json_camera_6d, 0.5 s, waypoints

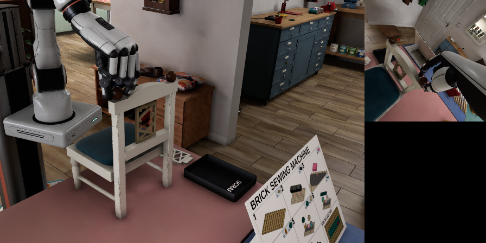R -166 -79 866, -5 90 43, 97 15 -21, 3, tips 1 51 177, 41 87 178, 10 63 99, -14 58 89, -31 58 79. Base. Camera 1460, 5 -90 -44
{"arm": {"position": [-0.166, -0.079, 0.866], "rotation": [0.253, -0.401, 0.881, 0.966, 0.153, -0.208], "gripper": 0.003, "thumb": [0.001, 0.051, 0.177], "index": [0.041, 0.087, 0.178], "middle": [0.010, 0.063, 0.099], "ring": [-0.014, 0.058, 0.089], "little": [-0.031, 0.058, 0.079]}, "base": [0.000, 0.000, 0.000]}

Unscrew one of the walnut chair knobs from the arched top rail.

{"arm": {"position": [-0.166, -0.079, 0.866], "rotation": [0.252, -0.401, 0.881, 0.966, 0.153, -0.207], "gripper": 0.006, "thumb": [0.021, 0.050, 0.176], "index": [0.022, 0.086, 0.176], "middle": [0.010, 0.062, 0.098], "ring": [-0.014, 0.058, 0.089], "little": [-0.031, 0.058, 0.079]}, "base": [0.000, 0.000, 0.000]}
